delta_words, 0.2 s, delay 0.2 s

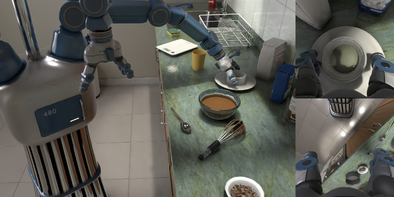R -130 388 724, 0 100 0, 80 0 60, 115, tips 0 -72 116, 15 70 117, -15 70 117. L 409 672 1253, 62 77 -15, -23 0 -97, 113, tips 0 69 116, 15 -67 118, -15 -66 118. Camera 720, -1 54 84, 100 3 0

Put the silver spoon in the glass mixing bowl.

R right 0 L left 26 up 57 near 5 cw 1 tipleft 1 close 34t500481499i500518499m500519499
